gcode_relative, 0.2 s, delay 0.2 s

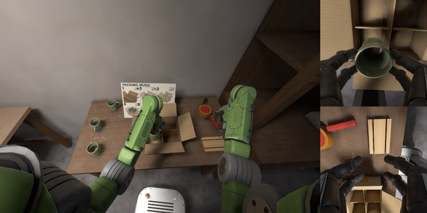R 500 -316 258, 0 -1 -100, -99 -14 0, 39, tips 18 -28 147, 18 28 146, -18 28 146, -18 -28 146. L 452 71 212, -1 1 -100, 17 -99 -1, 59, tips 19 37 146, 18 -38 146, -18 -37 146, -18 37 146. Base. Head 5 52. Camera 109 5 895, 61 5 -79, 9 -100 0

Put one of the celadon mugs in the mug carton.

T1 G91 G1 X-0.3 Y0.0 Z0.1 A0.0 B0.0 C0.0 S39.6
T2 G91 G1 X0.0 Y0.0 Z0.0 A-0.2 B-0.3 C0.1 S44.5
